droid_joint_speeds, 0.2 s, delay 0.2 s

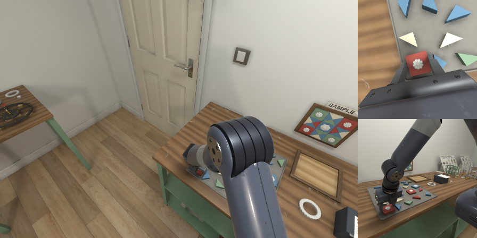R joints -58 56 88 -38 28 84, 388 396 31, 36 3 -93, 10 -100 0, 56. Torso joints 541. Base. Camera 3 208 771, 55 46 -70, 65 -76 0

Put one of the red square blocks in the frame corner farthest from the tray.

[0.03, -0.17, 0.05, 0.13, 0.08, -0.17, 0.53, 0.000, 0.000, 0.000, 0.00]
